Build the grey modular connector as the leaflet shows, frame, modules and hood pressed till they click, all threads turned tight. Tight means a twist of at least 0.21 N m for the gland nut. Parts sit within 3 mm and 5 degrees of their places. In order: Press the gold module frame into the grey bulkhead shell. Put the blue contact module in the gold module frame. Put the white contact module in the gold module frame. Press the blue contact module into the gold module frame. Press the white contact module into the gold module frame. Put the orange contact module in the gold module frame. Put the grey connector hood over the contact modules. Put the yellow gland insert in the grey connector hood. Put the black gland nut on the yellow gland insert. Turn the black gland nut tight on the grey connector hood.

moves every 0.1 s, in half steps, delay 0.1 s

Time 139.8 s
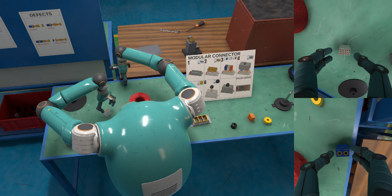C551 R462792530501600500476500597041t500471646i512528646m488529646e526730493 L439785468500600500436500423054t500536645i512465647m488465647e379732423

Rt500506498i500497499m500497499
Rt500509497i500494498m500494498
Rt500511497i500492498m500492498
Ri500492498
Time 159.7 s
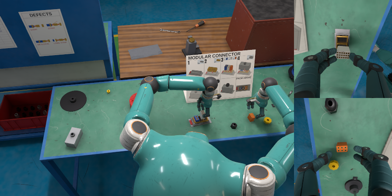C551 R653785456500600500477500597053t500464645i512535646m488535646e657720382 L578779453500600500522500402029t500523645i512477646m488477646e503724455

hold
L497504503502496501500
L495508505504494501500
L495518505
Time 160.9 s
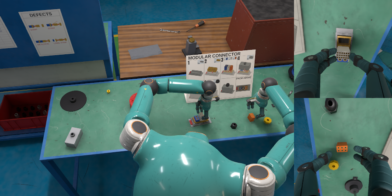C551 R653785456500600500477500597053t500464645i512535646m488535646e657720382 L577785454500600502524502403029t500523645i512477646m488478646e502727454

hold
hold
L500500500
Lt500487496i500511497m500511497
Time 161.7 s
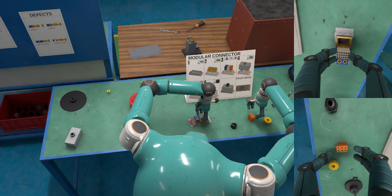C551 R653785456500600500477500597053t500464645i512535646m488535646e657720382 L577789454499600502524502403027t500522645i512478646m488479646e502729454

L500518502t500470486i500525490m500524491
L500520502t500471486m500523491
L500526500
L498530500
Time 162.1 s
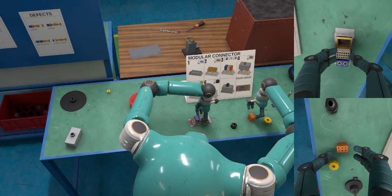C551 R653785456500600500477500597053t500464645i512535646m488535646e657720382 L577790454500600502525502403027t500522645i512478646m488479645e503729454

L498528500t500470485
L498532500t500468484i500526490m500526491
Lt500466483i500528489m500527490
Lt500465481i500529488m500528489
R501502504 L501502504500500500500m500529489
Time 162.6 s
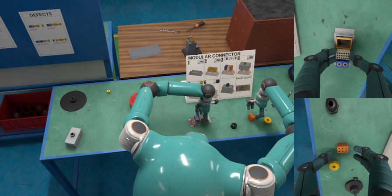C551 R653785455500600500477500597053t500464645i512535646m488535646e657720382 L577791454500600503524503403027t500522644i512478646m488478645e502730453

hold
Lt500465481m500529488
hold
hold
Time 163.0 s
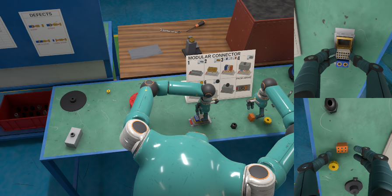C551 R653785456500600500477500597053t500464645i512535646m488535646e657721382 L577791454500600503525503403026t500522644i512478646m488478645e502730454

L500502500498500500500
L500500498
L500498498t500466482m500528488
hold
hold
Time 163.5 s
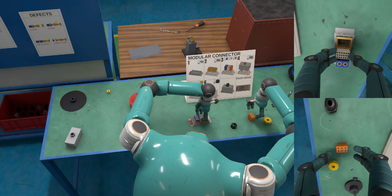C551 R653785456500600500477500597053t500464645i512535646m488535646e657720382 L577790454500600502525502403026t500522644i512478646m488478646e502730454

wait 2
L500502500t500467483i500528488m500528489
L500506500t500474489i500522492m500521493
Lt500491497i500508498m500508498
Lt500501500i500499500m500499500
Lt500502500i500498500m500498500
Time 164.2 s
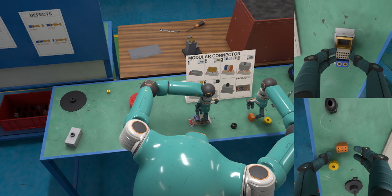C551 R653785456500600500477500597053t500464645i512535646m488535646e657720382 L577790454500600502525502403028t500523644i512477646m488478646e502730454

Lt500502500i500497500m500497500
hold
Lt500501500
hold
L500498500
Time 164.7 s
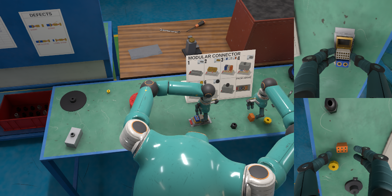C551 R653785456500600500477500597053t500464645i512535646m488535646e657720382 L577791454500600502525502403034t500525644i512474647m488475646e502730454

L502488500498502500500
L502478500498504500500i500499500
L502476501499504502500t500501500i500498500m500499500
L502482501499504502500t500502501m500498500
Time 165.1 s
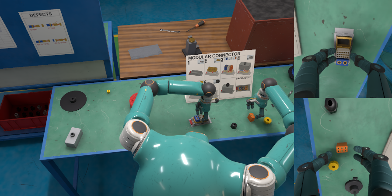C551 R653785456500600500477500597053t500464645i512535646m488535646e657720382 L577788454500600501523501403034t500526644i512474647m488475646e503729454

L502490500t500502501
Lt500502501
hold
Lt500497500i500504500m500503500
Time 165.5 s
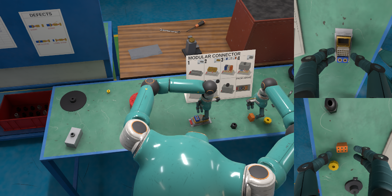C551 R653785456500600500477500597053t500464645i512535646m488535646e657720382 L577786454499600500521501402038t500528645i512472647m488473646e504727454

Lt500489500i500512500m500511500
Lt500489500i500512500
Lt500496500i500503500m500504500
Lt500490496i500508497m500507498
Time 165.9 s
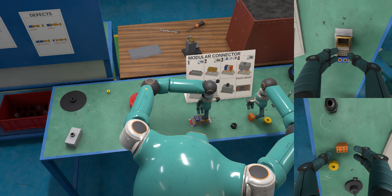C551 R653785456500600500477500597053t500464645i512535646m488535646e657720382 L577786454499600500521501402020t500519645i512482647m488482646e504727454

Lt500497500i500503500m500502500
Lm500503501
Lt500495499i500505499m500505499
Lt500479490i500517493m500517493
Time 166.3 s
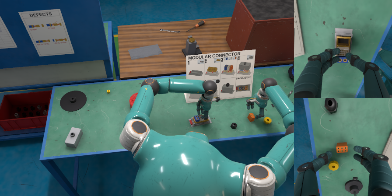C551 R653785456500600500477500597053t500464645i512535646m488535646e657720382 L577786454499600500521501402013t500515645i512485646m488485646e504727454

Lt500497499i500503499m500503499
L500502500t500508504i500495503m500495503
L500506500m500492504
L500510500i500495502
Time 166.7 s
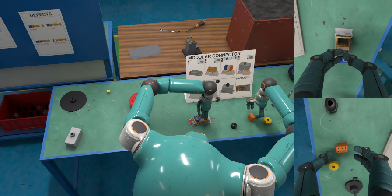C551 R653785456500600500477500597053t500464645i512535646m488535646e657720382 L577786454499600500521501402005t500511644i512489646m488489646e504727454

L500514500
L500516500t500501500
L500518498i500499500
L500524498
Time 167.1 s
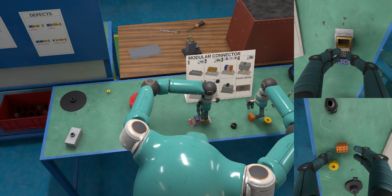C551 R653785456500600500477500597053t500464645i512535646m488535646e657720382 L578788454499600501521501402012t500516646i512487646m488486646e504728454

L500528498i500498501
L500530498
L500532498t500499500m500498501
L500528498t500494498i500502500m500502500
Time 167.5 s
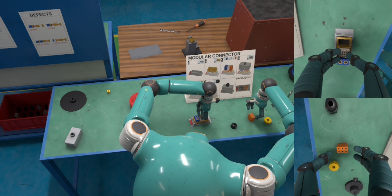C551 R653785456500600500477500597053t500464645i512535646m488535646e657721382 L578788454499600501521502402012t500516645i512487645m488487645e504728454

L500518498t500489496i500506499m500506499
L500506498t500487495i500508498m500508498
L500494498t500493497i500503499m500503499
L499482502t500506500i500491502m500490502
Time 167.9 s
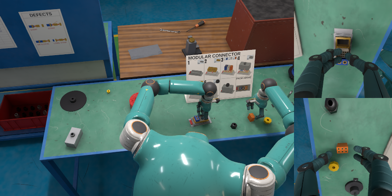C551 R653786456500600500477500597053t500464645i512535646m488535646e657721382 L578788454498600500521501402003t500512644i512491644m488491644e504728454

R500496500 L500476502t500518503i500482503m500482503
L500484500t500518503i500484502m500484502
L500492500
L500496500t500504500
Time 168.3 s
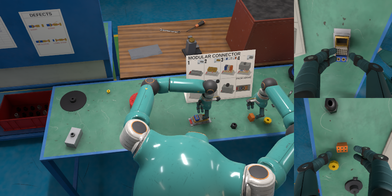C551 R653785456500600500477500597053t500464645i512535646m488535646e657720382 L578784454499600501521501402033t500526646i512476647m488476646e504726454

hold
hold
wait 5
L495484503501500494500
L488466511502502489500
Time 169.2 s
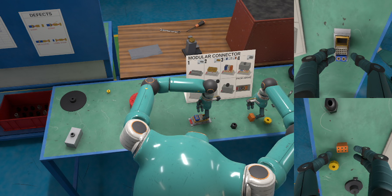C551 R653785456500600500477500597053t500464645i512535646m488535646e657720382 L578784454499600501521501402038t500528645i512473647m488473646e504726454

L472458529504502481500
L457460545504502474500
L444466558506502472500
L439472565505504470500
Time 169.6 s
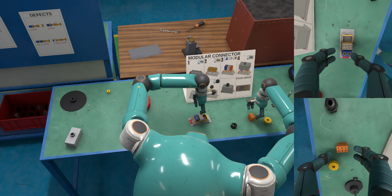C551 R653785456500600500477500597053t500464645i512535646m488535646e657720381 L572776460512599503520501402038t500528645i512473647m488473646e490723456

L436478570505504470500
L435480573506504472500
L435482573504504472500
L434486571504502472500
